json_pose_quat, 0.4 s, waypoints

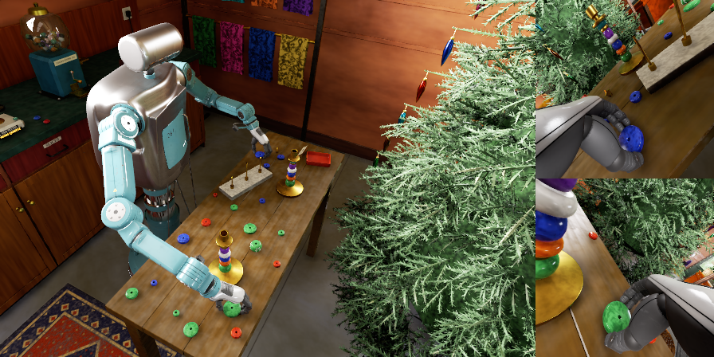R 539 -551 15, 0 -1 -100, 98 18 0, 54, tips 15 12 125, 24 83 125, 6 80 125. L 436 283 14, 0 0 -100, -94 34 0, 48, tips 15 -15 125, 24 -79 125, 6 -77 125. Base. Camera 704 -1074 1010, -12 76 -64, 98 21 6
{"right": {"position": [0.539, -0.551, 0.015], "rotation": [0.001, 0.641, 0.768, -0.002], "gripper": 0.054, "thumb": [0.015, 0.012, 0.125], "index": [0.024, 0.083, 0.125], "middle": [0.006, 0.080, 0.125]}, "left": {"position": [0.436, 0.283, 0.014], "rotation": [0.001, 0.574, -0.819, 0.000], "gripper": 0.048, "thumb": [0.015, -0.015, 0.125], "index": [0.024, -0.079, 0.125], "middle": [0.006, -0.077, 0.125]}, "base": [0.000, 0.000, 0.000]}

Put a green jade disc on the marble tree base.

{"right": {"position": [0.539, -0.551, 0.012], "rotation": [0.001, 0.640, 0.768, -0.003], "gripper": 0.036, "thumb": [0.015, 0.020, 0.124], "index": [0.024, 0.078, 0.125], "middle": [0.006, 0.075, 0.125]}, "left": {"position": [0.437, 0.284, 0.012], "rotation": [0.000, 0.574, -0.819, 0.001], "gripper": 0.030, "thumb": [0.015, -0.023, 0.124], "index": [0.024, -0.074, 0.125], "middle": [0.006, -0.074, 0.125]}}
